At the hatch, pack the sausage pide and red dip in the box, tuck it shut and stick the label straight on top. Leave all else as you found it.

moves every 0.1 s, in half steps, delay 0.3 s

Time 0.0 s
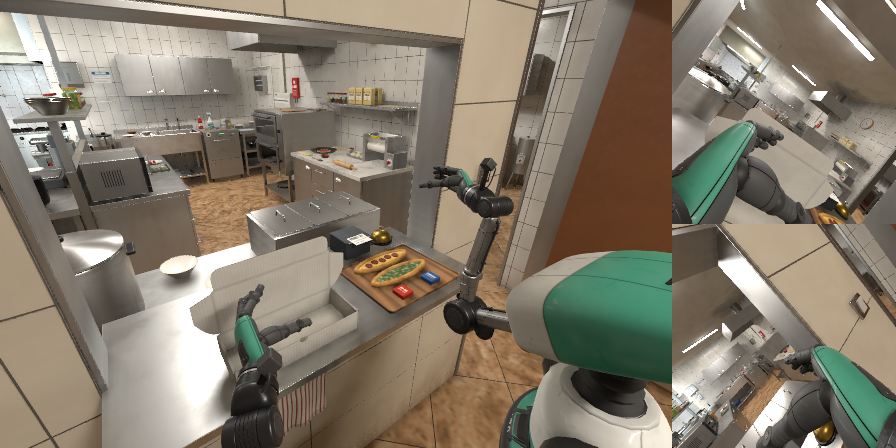C525 R571566470418508557555482582096t515488623i521606624m504606625r487607622l472604602e594652421 L475601367544509589585528455096t515512623i521394624m504394625r487393622l472396602e504652249

hold
R501494498 L501494498
R503484499e482484487 L503484499e501482498
R504472498e474472476 L503470499e503466495
R505458496e476458470 L502458497e505452496
R504450498502500501500e478450474 L502452497e505448499
R503442499e476440477 L503442499e502446501
R500450500e483446481 L502448501e502450501
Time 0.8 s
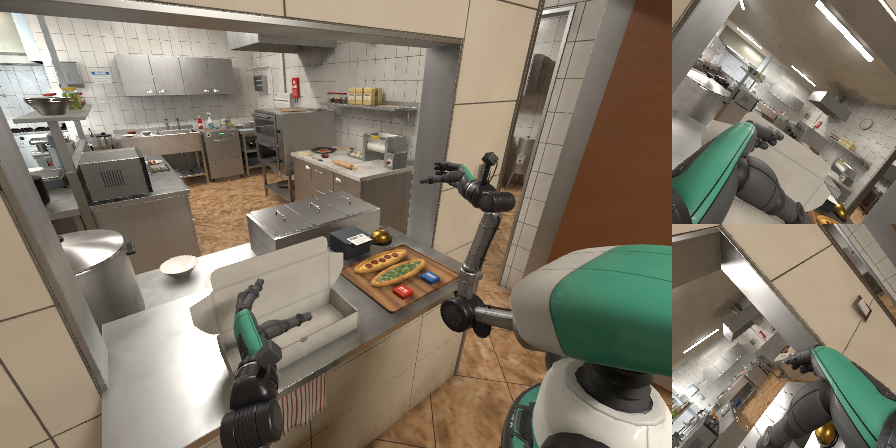C525 R571560470418508556554482582096t515488623i521606624m504606625r487607622l472604602e590646418 L476595367544509589585529455096t515512623i521394624m504394625r487393622l472396602e504646248

R499458502e490456481 L499458502e505456499
R499462502e493458480 L497464501500500500500e507456500
R500458500e493456480 L500460500e505454499
R500458500e492454482 L500458500e505454499
R500456500e493454484 L500456500e504454500
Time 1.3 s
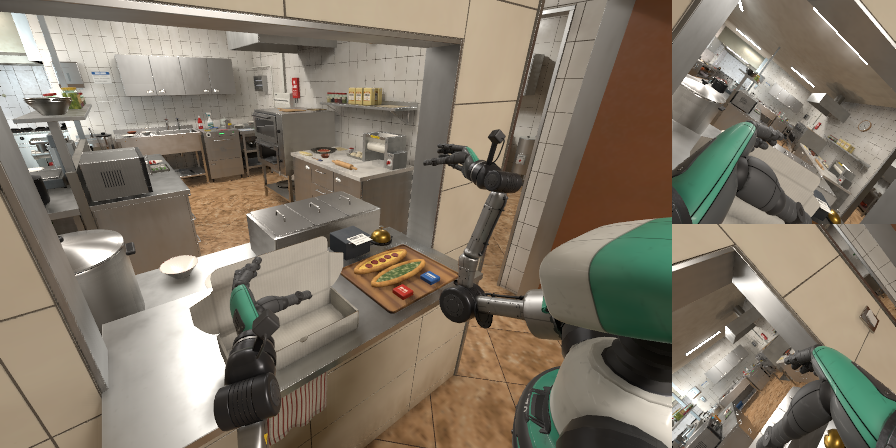C525 R572548470418507556554482582096t515488623i521606624m504606625r487607622l472604602e586633412 L476583367544509589585529455096t515512623i521394624m504394625r487393622l472396602e505633248

R498458499e493454484 L498456499e504454500
R499458502e491454483 L500458500e504454500
R499460502e491456483 L500462500e505456499
R500462500e493456484 L499462502e505456499
R500462500e491456483 L499462502e504456500
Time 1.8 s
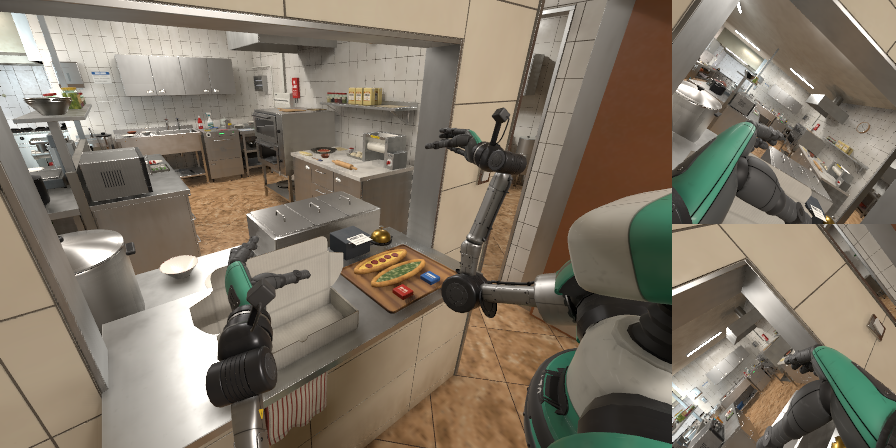C525 R572536470418507556554482582096t515488623i521606624m504606625r487607622l472604602e584621408 L476571367544509589584529455096t515512623i521394624m504394625r487393622l472396602e506621249

R499458502e489452482 L500458500e503456499
R499458502e488452481 L498460499e503456499
R498466499e487456479 L498466499e504458498
R500476500498502499500e489466475 L500476500e506466497
Re487480479 Le504480498
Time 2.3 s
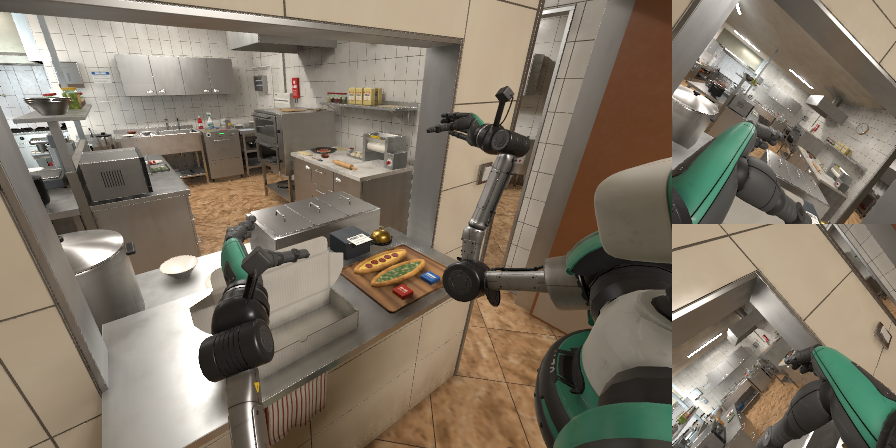C525 R571526470418508556554482582096t515488623i521606624m504606625r487607622l472604602e581609404 L476561367544509589584529455096t515512623i521394624m504394625r487393622l472396602e507609248

hold
L499504502
hold
hold
E501501
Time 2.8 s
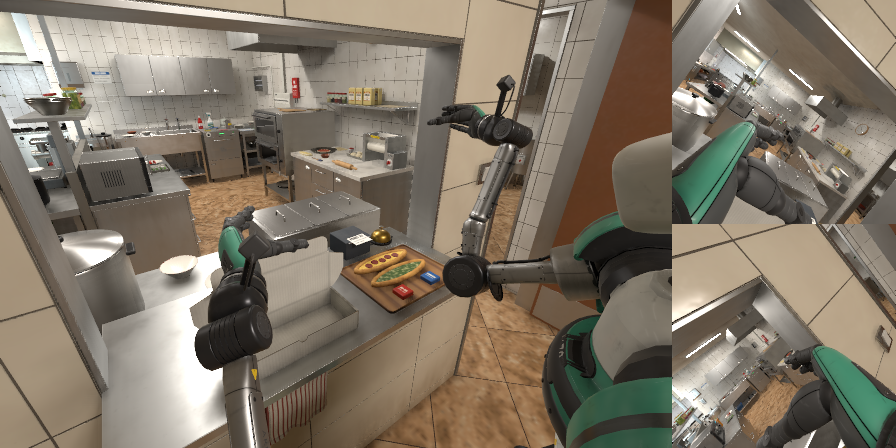C525 R571523470418508557555482582096t515488623i521606624m504606625r487607622l472604602e579604400 L475558367544509589585529455096t515512623i521394624m504394625r487393622l472396602e508605248

E514511
E539531
E566551
E578561
R500498500 E568553
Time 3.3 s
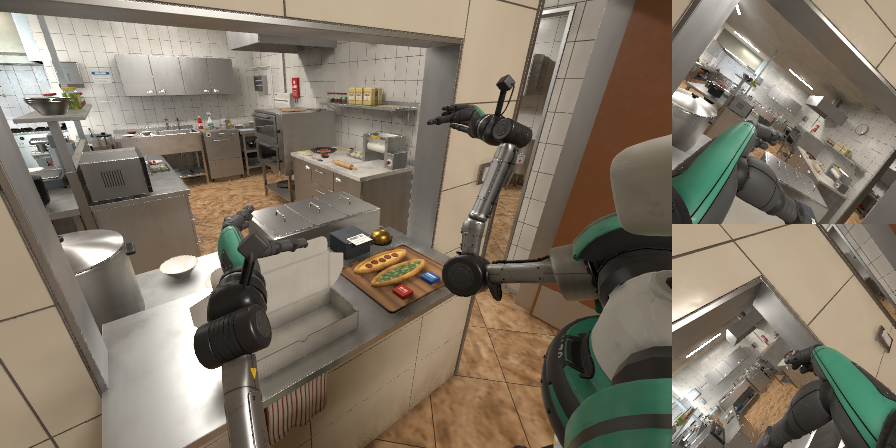C525 R571523470418508557555482582096t515488623i521606624m504606625r487607622l472604602e579604400 L475558367544509589585529455096t515512623i521394624m504394625r487393622l472396602e507605248

hold
hold
hold
hold
hold
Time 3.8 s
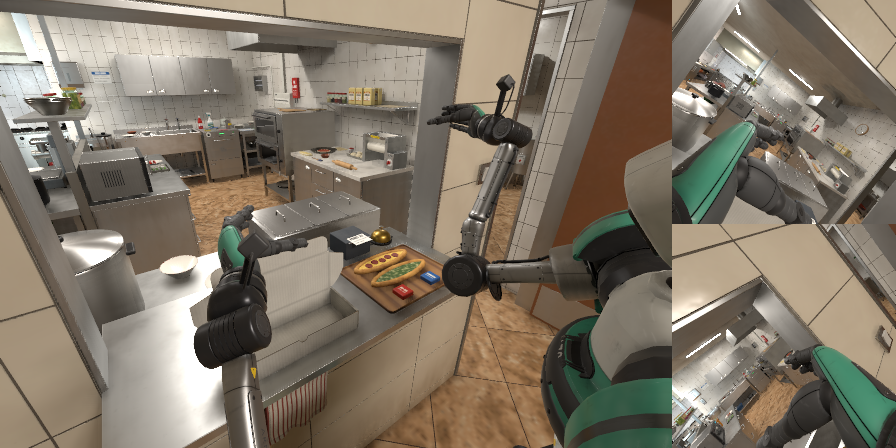C525 R571523470418508557555482582096t515488623i521606624m504606625r487607622l472604602e579604400 L475558367544509589585529455096t515512623i521394624m504394625r487393622l472396602e507605248

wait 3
Ri501500500r500494501l500499500
Ri502500500m501500500r500467498l502482507
Rm502500500r502438474l505451500
Ri502500500m502500500r502444453l507437475
Rr503468452l505456455
Rl503483458
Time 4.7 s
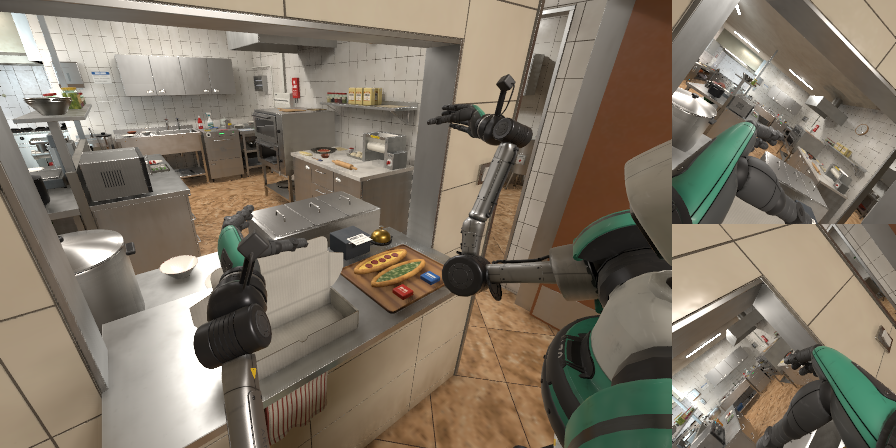C525 R571523470418508557555482582096t515488623i523605624m505606625r487571618l474583609e579604400 L475558367544509589585529455096t515512623i521394624m504394625r487393622l472396602e507605248

Rr500499490l500499479
Rl501500496
Rr501500498l501500498
Rr500500498 L502498499500500497500
Rr500500498 L503496495501502492500
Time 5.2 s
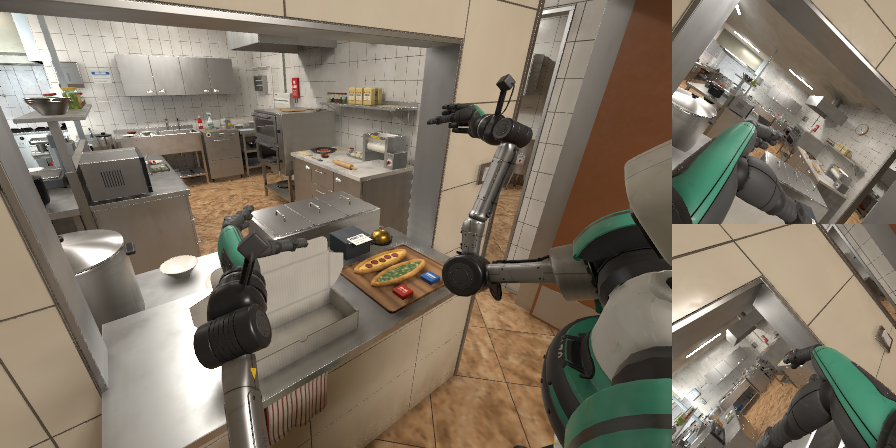C525 R571523470418508557555482582096t515488623i524605624m506606625r490539570l478538561e579604400 L475558367544509589585529455096t515512623i521394624m504394625r487393622l472396602e507605248

Rr500500498l500501499 L508494491501506486500e501492489
L510490487503508479500e500488484
Rr500501499 L510486484504510473500e500486482
Rr500501499 L510484481506512466500e502486480
L512476477508514460500e502482477
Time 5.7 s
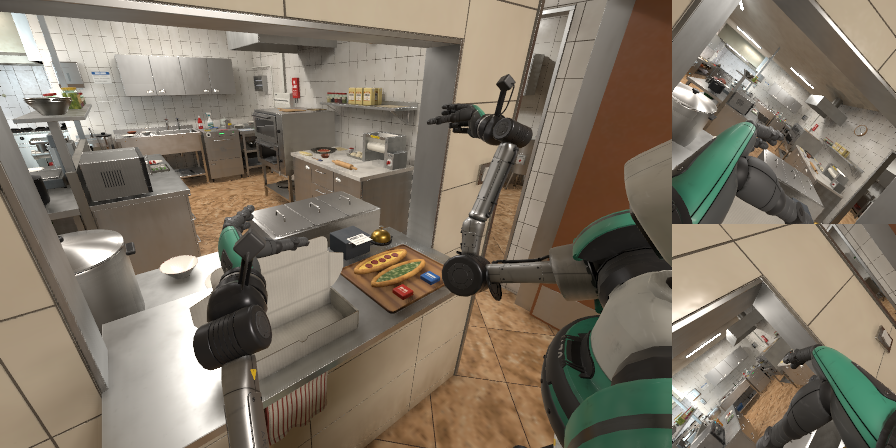C525 R571523471418508557555482582096t515488623i524605624m506606625r490539567l479539560e579604400 L476557366547505588585523453096t515512623i521394624m504394625r487393622l472396602e508603246

L511468475511514454500e502480475
R500500500 L507456474515516446500e501478476
L500442472520516439500e499476480
L489430471525516433500e497474484
L473418468531514425500e495474488
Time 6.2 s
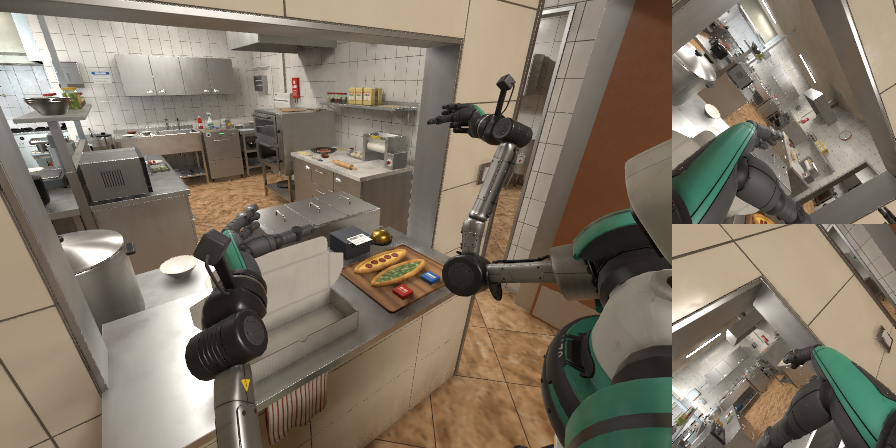C525 R571523470418508557555482582096t515488623i524605624m506606625r490540566l479539560e579604400 L479549359554477581582493443096t515512623i521394624m504394625r487393622l472396602e508599240

L455410465538514414500e494472492
L437406459544512406500e493472495
L420410454549512399500e492472499
L407424450552510394500
L397444448554512390500
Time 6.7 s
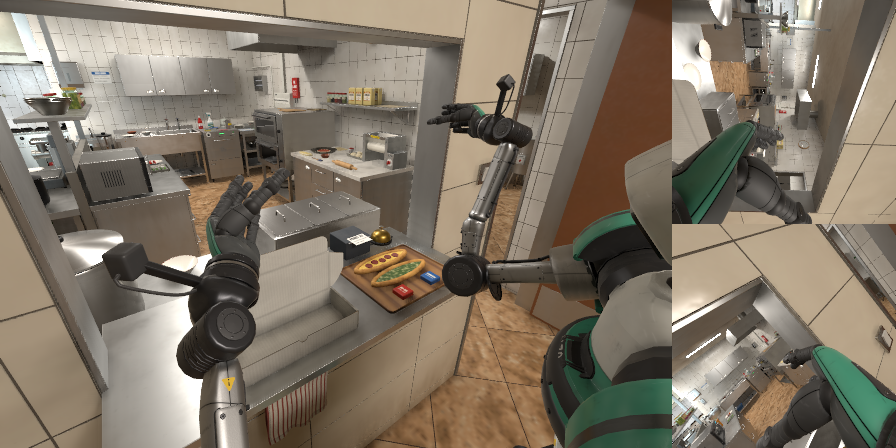C525 R571523470418508557555482582096t515488623i524605624m506606625r490540566l479539560e579604400 L472528351533429563559464428096t515512623i521394624m504394625r487393622l472396602e507591237

L394466448555512387500
L397490451555512384500
L405516454556512383500
L417538462556510383500
L429558471553508383500e494474505
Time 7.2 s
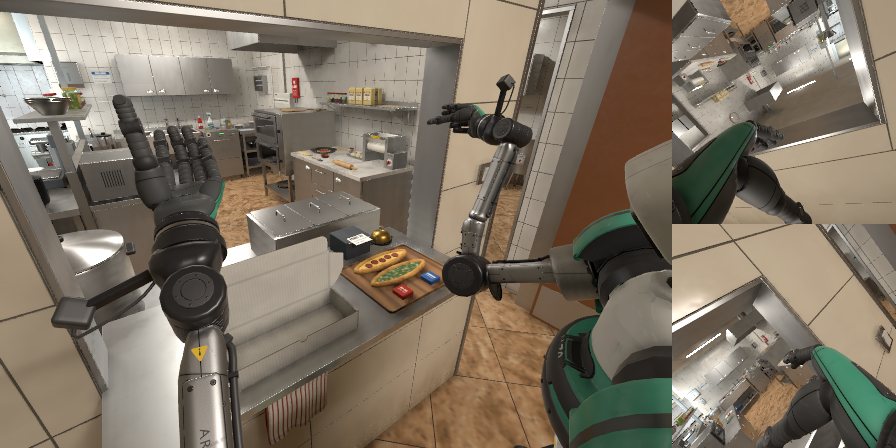C525 R571523470418508557555482582096t515488623i524605624m506606625r490540566l479539560e579604400 L443512337453415523513468406096t515512623i521394624m504394625r487393622l472396602e504583237

L444572476554504383500e494468505
L458584480552500381500e494470508
L471590487549496381500e490470516
L482592494548490382500e486472527
L494590499545486382500e484474534
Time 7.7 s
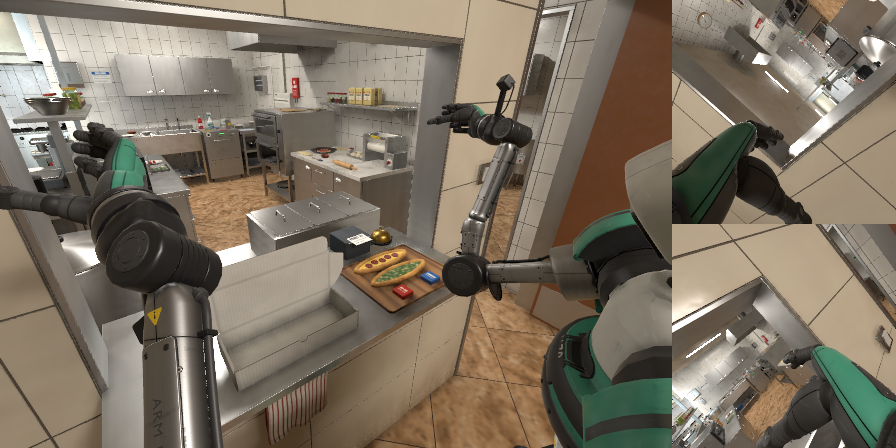C525 R571523470418508557555482582096t515488623i524605624m506606625r490540566l479539560e579604400 L420531327400505503499521402096t515512623i521394624m504394625r487393622l472396602e503576239

L508580506540484386500e484472537
L518566509534482394500e485474538
Re499500498 L525548511529482406500e488474539
L530530511523484418500e493474532
L532520510517486429500e496480529
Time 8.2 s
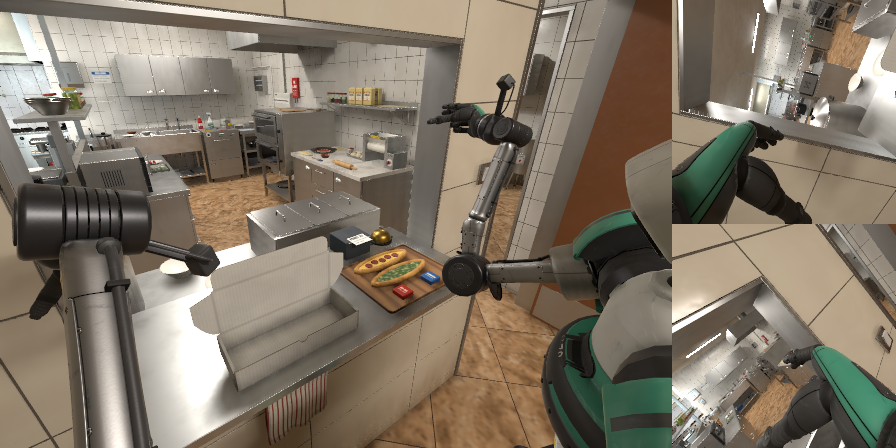C525 R571523470418508557555482582096t515488623i524605624m506606625r490540566l479539560e579604400 L421555327444582510539537416096t515512623i521394624m504394625r487393622l472396602e499569247

L532506510514488439500e494480531
L530502509512490449500e495480522
L526498507507492458500e498484520
L522494505504496468500e500486516
L517496502504496476500
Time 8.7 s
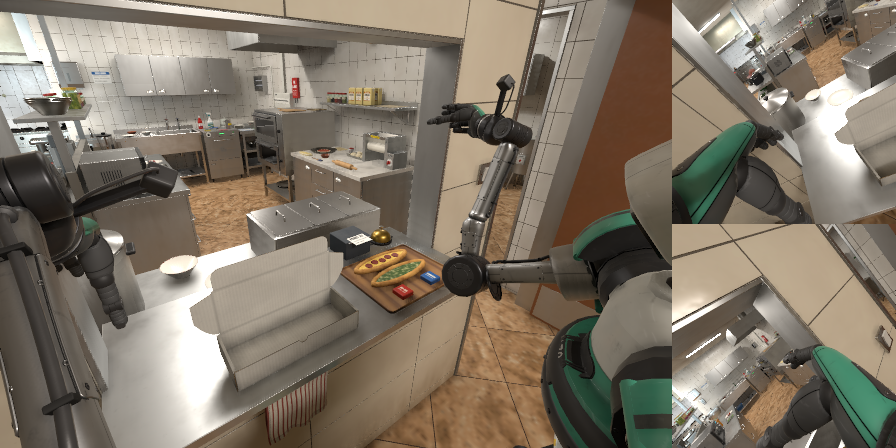C525 R571523470418508557555482582096t515488623i524605624m506606625r490540566l479539560e579604400 L431562330505597523568514428096t515512623i521394624m504394625r487393622l472396602e497563255

L510496502503498485500
hold
hold
L502498499
hold
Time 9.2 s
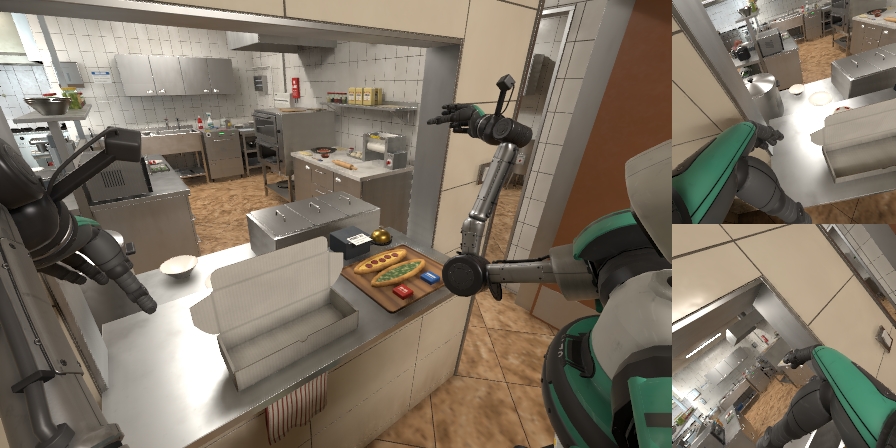C525 R571523470418508557555482582096t515488623i524605624m506606625r490540566l479539560e579604400 L436561331526593527572500431096t515512623i521394624m504394625r487393622l472396602e497561258

Rt500501500i500497501m500499500 L500500500
R498514504497494497500t500505501i500492501m500495500e513510510 L495512507
R495534509495488491500e531524521 L489528515
R490560516492482484500t500507501i500495500m500495500e558542532 L480550527
R486582524489476478500t500505501i500498500m500495500e583552540 L474570540
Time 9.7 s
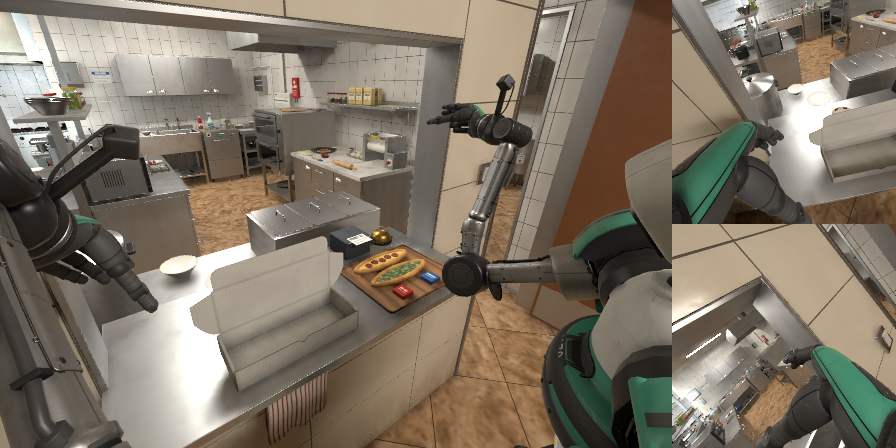C525 R571523470418508557555482582096t515488623i524604625m506606625r490540566l479539560e580605400 L436561331526593527572500430096t515512623i521394624m504394625r487393622l472396602e497561258

R483598530487470472500t500504500i500499500m500495500e600554542 L473574543
R482608531484466469500t500505501i500497500m500498500r500500499e587546527 L474570537
R482608528486466467500t500499500i499500500e560534510 L479552528
R480608527487466469500t500499500i500501500m500499500 L484536518
R479610528489468468500t500499499 L489524509
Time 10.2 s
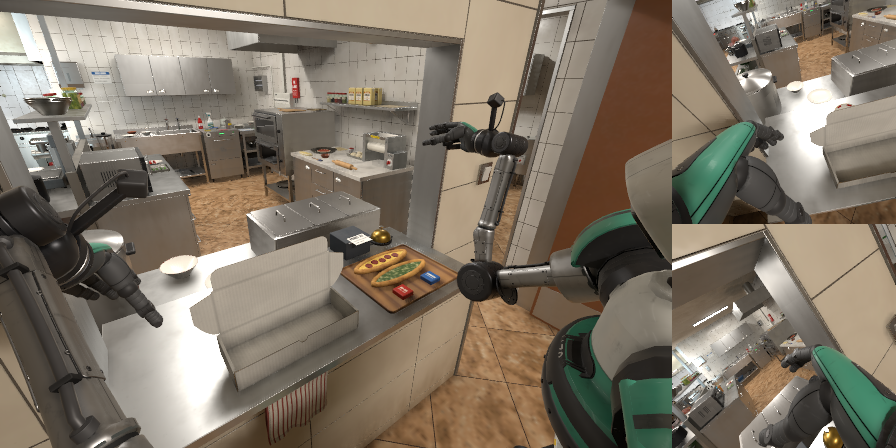C525 R567543475412528538534482592085t515497625i524596625m506597625r490540566l479539560e599617409 L430576340526593527572500430096t515512623i521394624m504394625r487393622l472396602e496567264

R477608529492468468500
R477608529495468465500
R480608529496468467500
R479606528498468466500
R478606526499470467500
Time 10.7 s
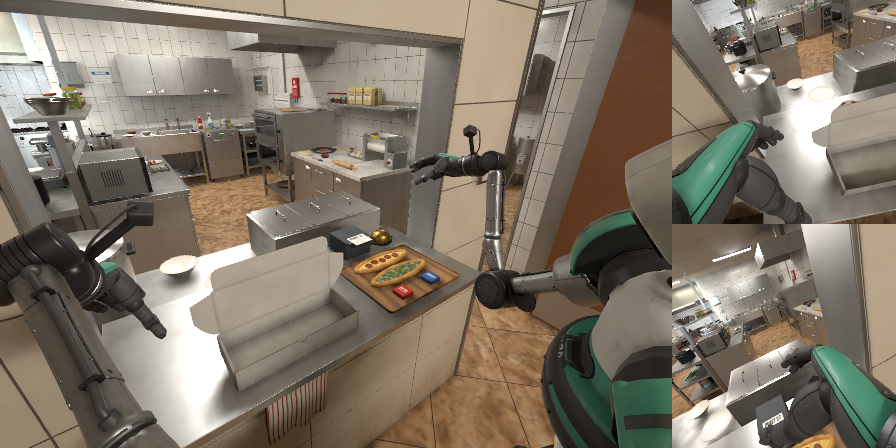C525 R562572481417555508500487599084t515497624i524597625m506596625r490540566l479539560e609622409 L427583343526593527572500430096t515512623i521394624m504394625r487393622l472396602e495568267

R478602526503470469500
R479598525504472471500
R478596524504472471500
R478596524506474469500
R481590521507474474500
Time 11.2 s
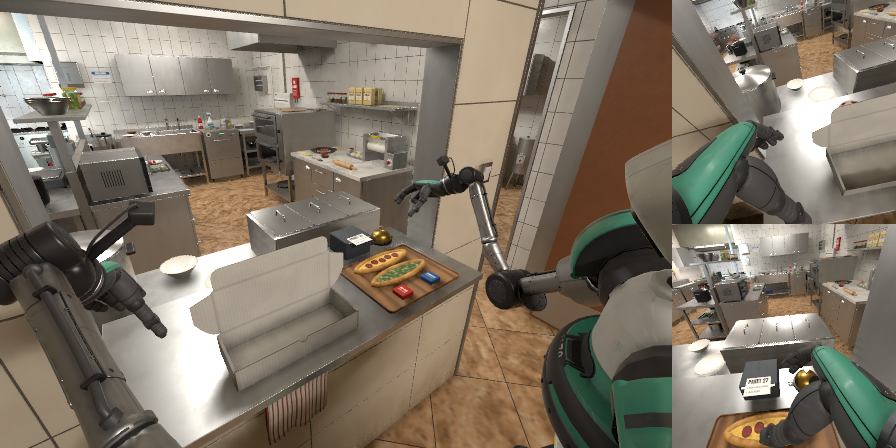C525 R557601487438577486469492595084t515497624i524597625m506596625r490540566l479539560e616622412 L427583343526593527572500431096t515512623i521394624m504394625r487393622l472396602e495568267

R481580518506478476500
R486562514505482481500
R489544509504488486500
R494524505504494492500
R497510503
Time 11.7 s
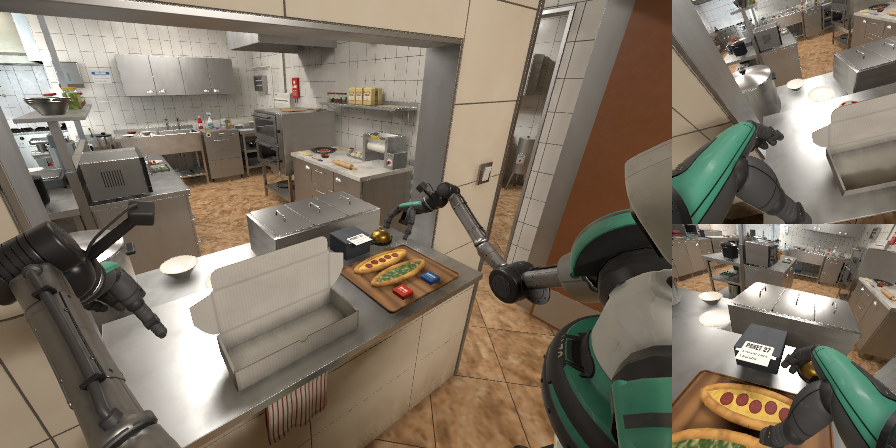C525 R552625492462590478446498584084t515497624i524597625m506596625r490540566l479539560e617618416 L427583343526593527572500431096t515512623i521394624m504394625r487393622l472396602e495568267

hold
hold
hold
hold
R495514497506498495500t500502500i500497500m500497500
R486532493512498493500t500507501i500498500
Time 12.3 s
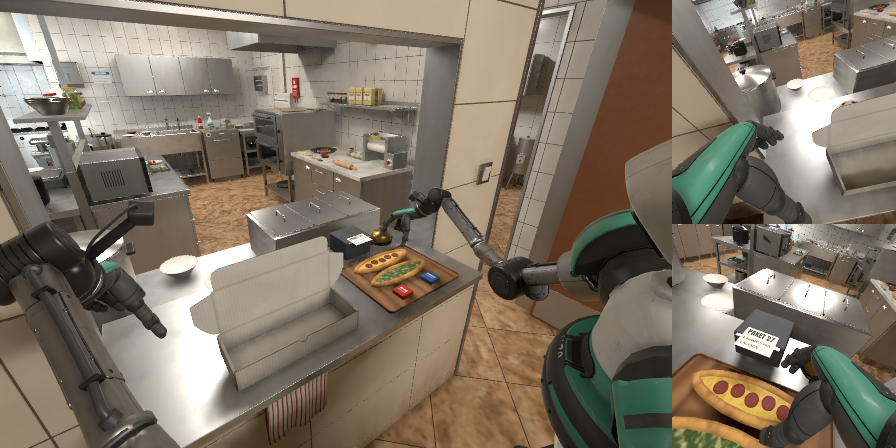C525 R551629493468592478443500582084t515497624i524597625m506596625r490540566l479539560e617618416 L427583343526593527572500431096t515512623i521394624m504394625r487393622l472396602e495568267

R482542491515498490500t500502500m500498500
R481544490517500489500i500499500
R484538490512500490500t500498500
R487530490506500495500
R489522493503500497500
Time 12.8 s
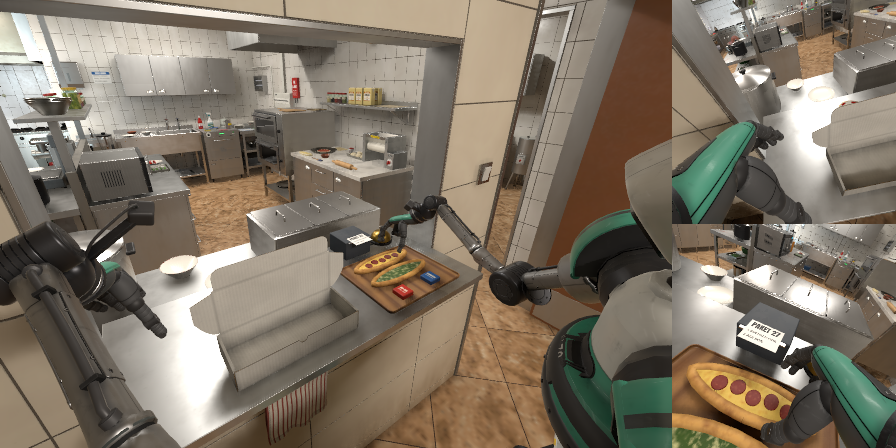C525 R549637492475596487442496581078t515501624i524594625m506594625r490540566l479539560e618621413 L427583343526593527572500431096t515512623i521394624m504394625r487393622l472396602e495568267

R489520493
R488520492
R488520492
R489518493
R489522493
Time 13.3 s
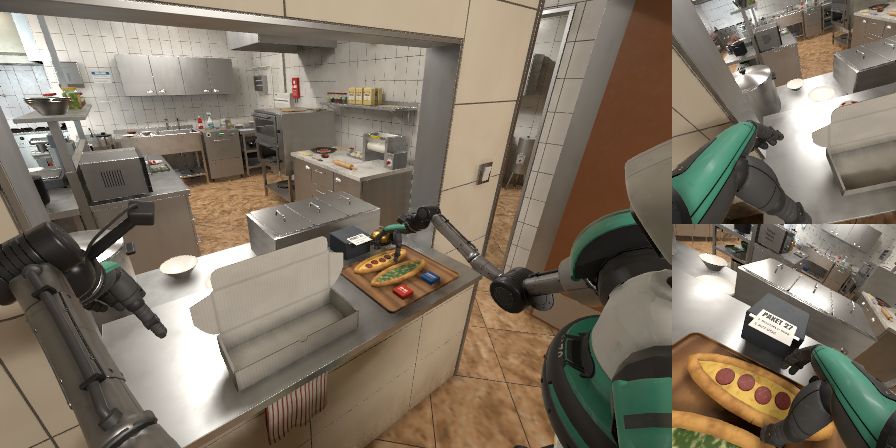C525 R546644490478597490442495581079t515500624i524594625m506594625r490540566l479539560e617624410 L427583343526593527572500430096t515512623i521394624m504394625r487393622l472396602e495568267

R492522494
Rt502502500
Rt504502501
hold
Rt505500501i500503500m500503500
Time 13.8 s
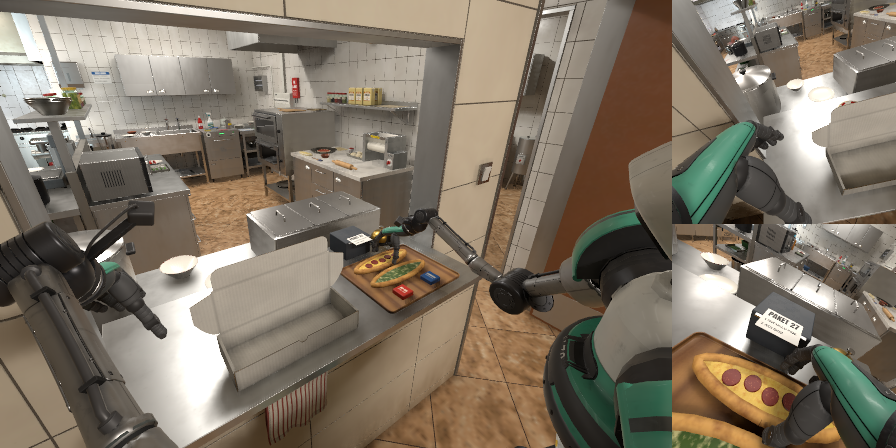C525 R544644489478597490441495581080t512499624i524594625m506594625r490540566l479539560e616623410 L428583343526593527572500430096t515512623i521394624m504394625r487393622l472396602e495568267

R498512494t505497501i500505500m500505500
R499506493t506497501
R502504490t505496500
R505504491
R505504491
Rt500499500
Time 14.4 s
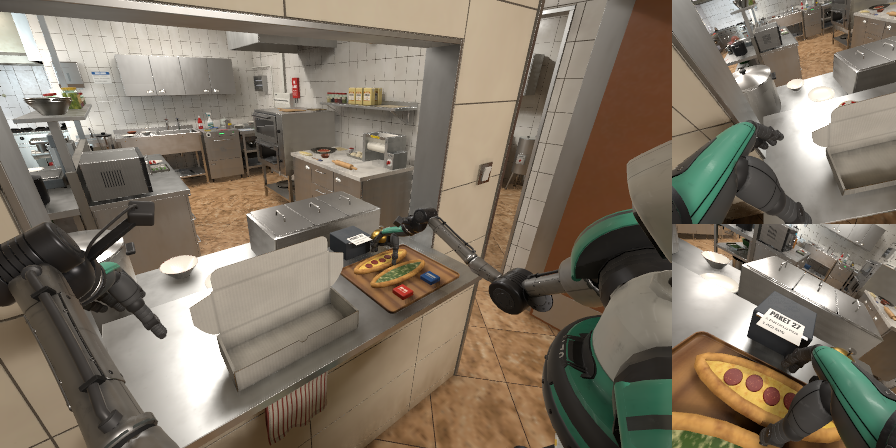C525 R544645488478597489441496581089t517495625i524599625m506599625r490540566l479539560e617624410 L427583343526593527572500431096t515512623i521394624m504394625r487393622l472396602e495568267

Rt499499500
Rt498499499
R501502502t497501499i500498500m500498500
R509492511t497503500
R519484520t497515502i500492501m500492500r500500498l500500498
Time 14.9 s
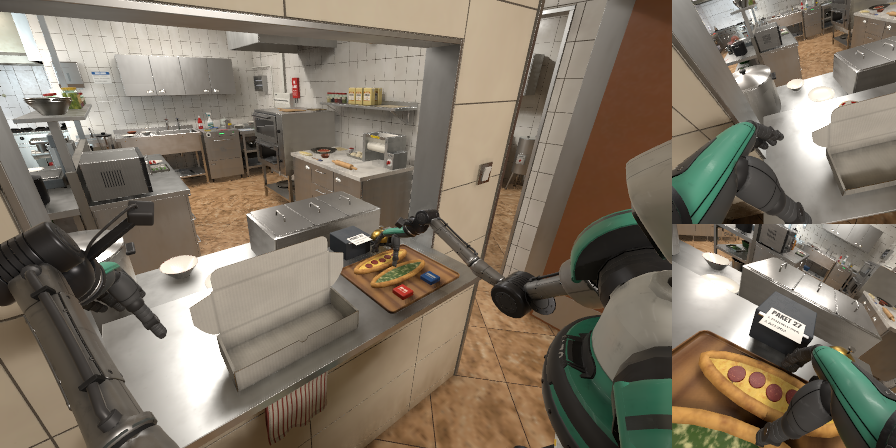C525 R545645487478597490442495581089t518495625i524599625m506599625r490540566l479539560e617625409 L427583343526593527572500431096t515512623i521394624m504394625r487393622l472396602e495568267

R531484531t499524502i499488501m500487500r500500497
R539492538t499499500i500501500m500501500r500500501l500500501
R540500542l500500501
R536506537t500486498r500500502
R522516523
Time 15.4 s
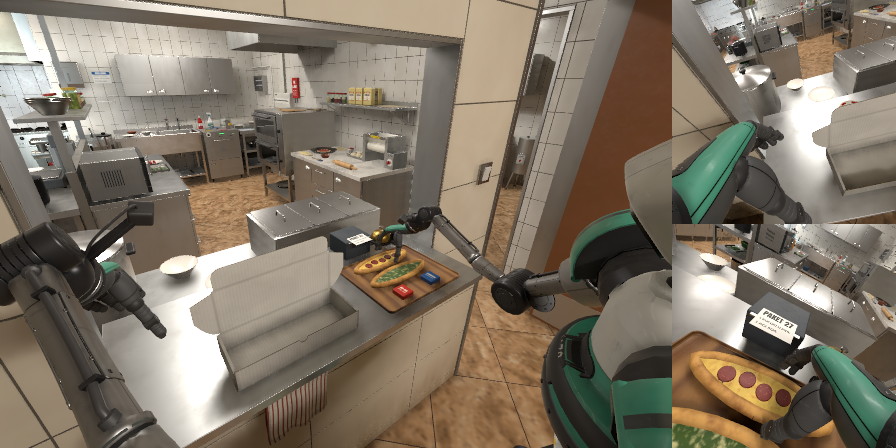C525 R550642493478597490442495581063t515511626i523589626m506589625r490540564l479539558e619623412 L427583343526593527572500430096t515512623i521394624m504394625r487393622l472396602e495568267

R509524511
R493520495
R484512484
R478504479
R476502478
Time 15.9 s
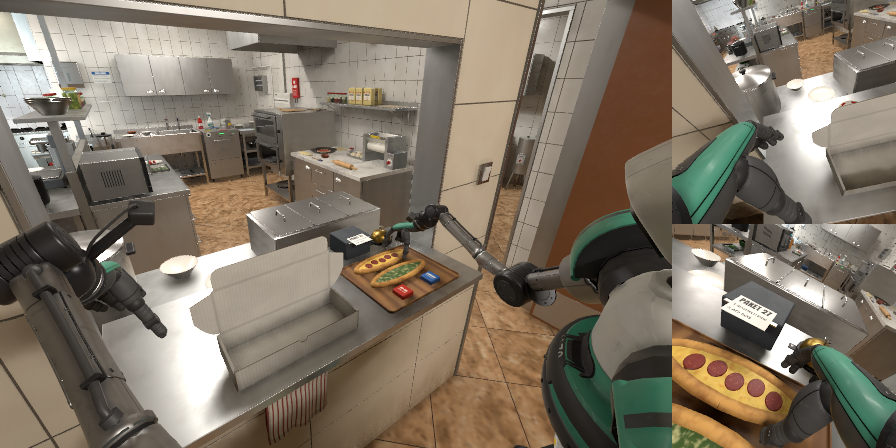C525 R555646498477597490441495581084t515497624i524596626m506596625r490540566l479539559e621621413 L427583343526593527572500431096t515512623i521394624m504394625r487393622l472396602e495568267

R475500476
R476500478
R479500481
R479500481
R479500481
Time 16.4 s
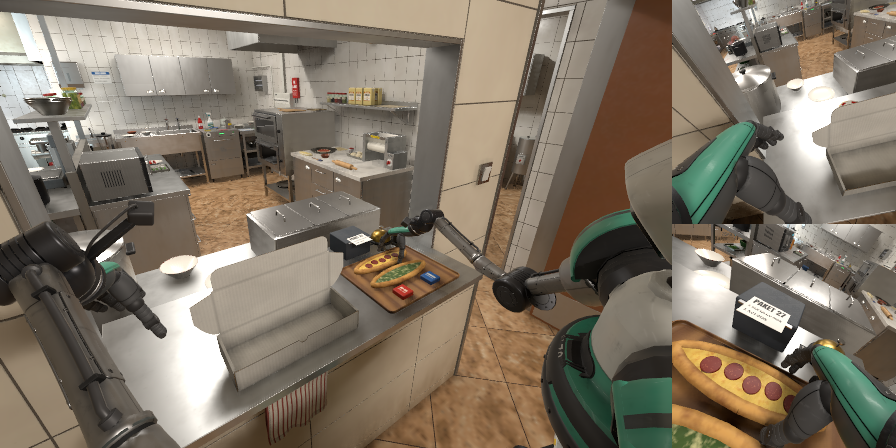C525 R549647493477597490442495581084t515498624i524596626m506596625r490540566l479539559e619624411 L427583343526593527572500431096t515512623i521394624m504394625r487393622l472396602e495568267

R480498483t500499500
R488498489
hold
hold
R502502499t500502500i500499500m500497500
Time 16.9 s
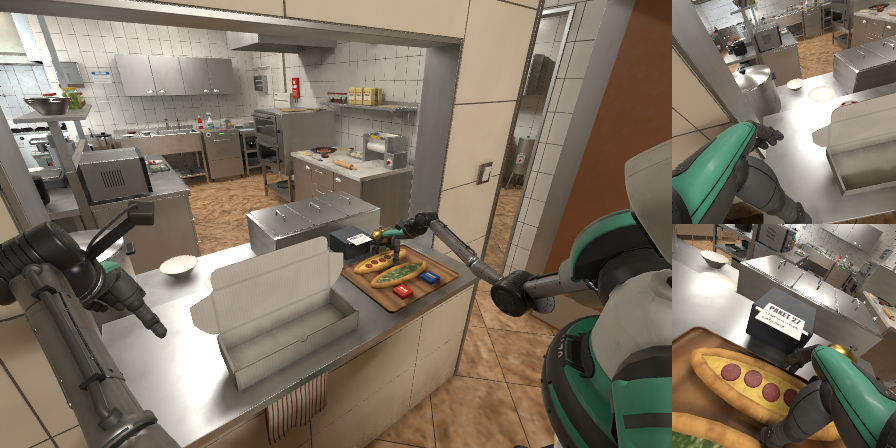C525 R544647489477597490442495581084t515498624i524596626m506597625r490540566l479539559e617625409 L427583343526593527572500430096t515512623i521394624m504394625r487393622l472396602e495568267

R500504500t500504500i500496500m500495500
Rm500499500
Rt500504500i500497500
Rt500504500i500501500
Rt500499500
Rt500505500i500497500m500496500r500500499
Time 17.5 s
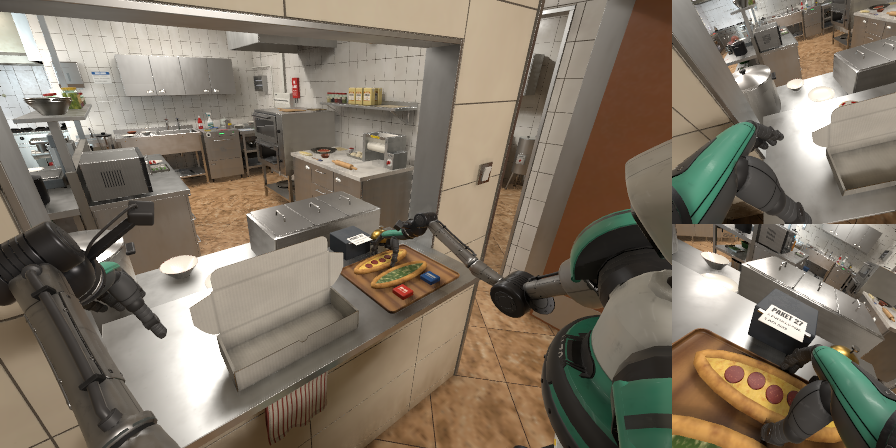C525 R544647489477597490442494581079t515501625i524593626m506597625r490540566l479539559e617625409 L427583343526593527572500430096t515512623i521394624m504394625r487393622l472396602e495568267

Rt500512500i500493500m500492500r500500497l500500497
Rt501518500i499491501m500490500l501500497
R502498499m500490500r500500497
Rt501516500i499488501m500488500r500500497l501501498
Ri499486500l501500498
Rr500500497l500500498
Rt502514499r500500497l500500498
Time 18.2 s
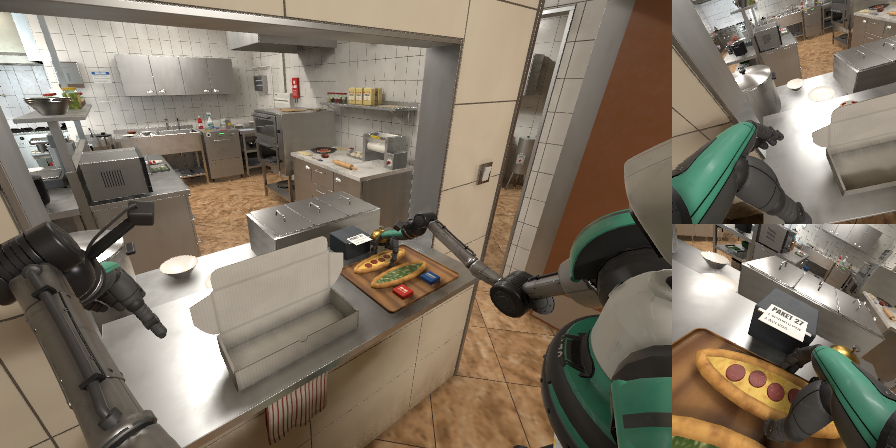C525 R543648489477597490442495581073t515507625i524595626m506596625r490540563l479539556e617625409 L427583343526593527572500431096t515512623i521394624m504394625r487393622l472396602e495568267

hold
Rt502515499r500501498l500501498
hold
hold
R502488499r499501499l500501499
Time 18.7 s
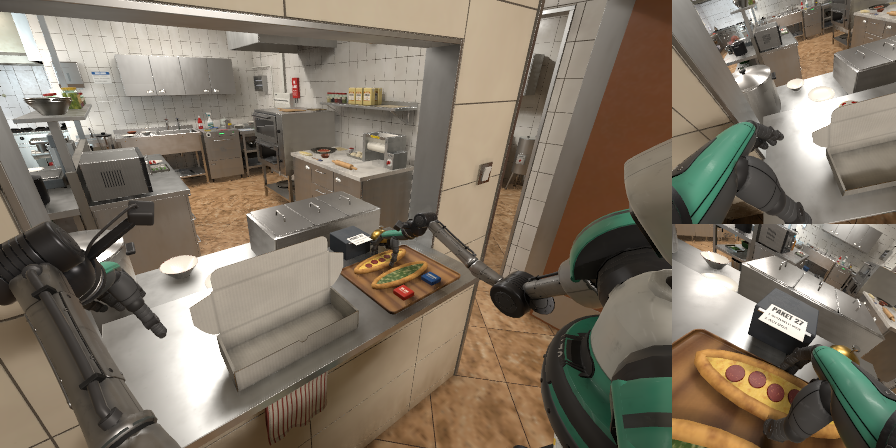C525 R544648489477597490442494581071t514507625i524592625m506593625r491540558l479541552e617625409 L427583343526593527572500431096t515512623i521394624m504394625r487393622l472396602e495568267

R503478500
R507468502501500502500
R508468501i499490501m500494500r500501499
R508478501
R503488500
hold
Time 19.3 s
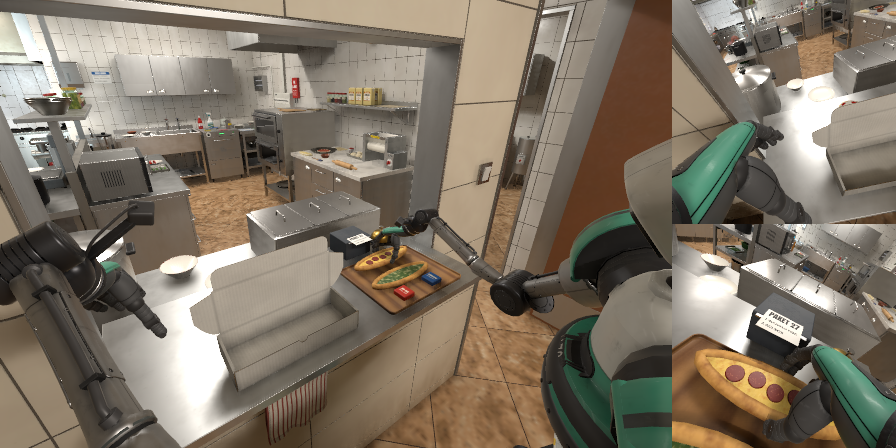C525 R545643489477597490442494581071t515506625i524592625m506591626r490541557l478542552e617624410 L427583343526593527572500430096t515512623i521394624m504394625r487393622l472396602e495568267

hold
R511482485
R521466469e513514487
R522454448e513522479
R512454427
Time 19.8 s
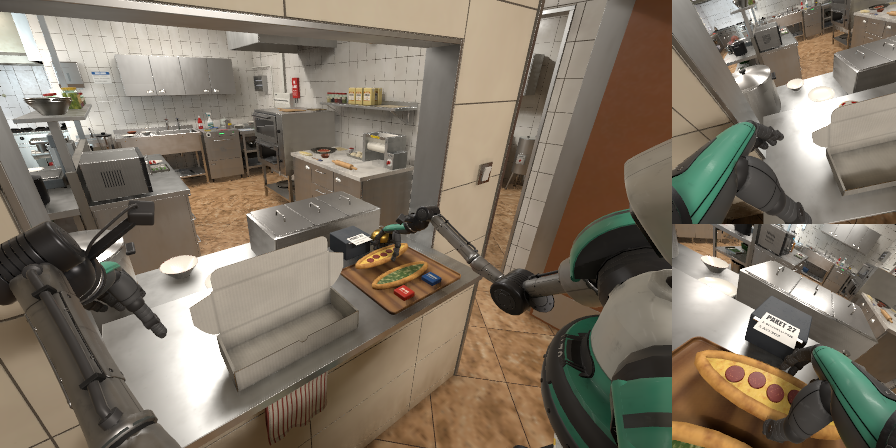C525 R545641488477597490442494581071t515506625i524592626m506591626r490542556l478542551e618624410 L427583343526593527572500431096t515512623i521394624m504394625r487393622l472396602e495568267

R490458407499502498500
R470462392499504498500
R460466383497504500500
R459468381497504500500
R459468381498504501500
